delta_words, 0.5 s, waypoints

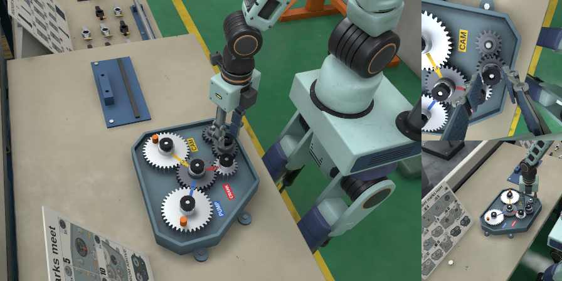R 90 726 652, 0 100 1, 71 0 70, 40. Base. Camera 828, 5 75 65, 100 -7 0

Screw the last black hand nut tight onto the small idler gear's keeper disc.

R right 0 tipaway 0 close 22
